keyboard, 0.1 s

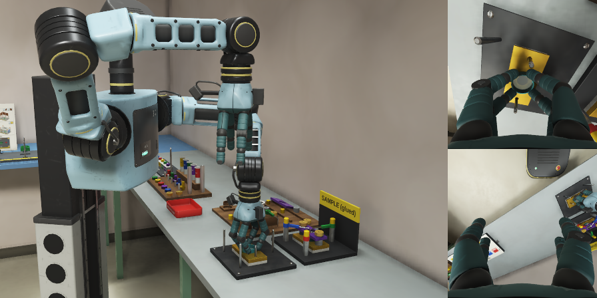R 24 185 892, 0 100 0, 16 0 99, 112, tips 19 -66 131, 19 66 131, -19 66 131, -19 -66 131. L 72 522 1211, 0 100 1, 79 -1 61, 11, tips 19 13 130, 19 -13 130, -19 -17 130, -19 18 130. Base. Camera 566, 0 20 98, 100 -1 0

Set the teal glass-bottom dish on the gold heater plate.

L> thumb 0 3 0 index 0 -4 1 middle -1 -5 1 ring -1 5 1
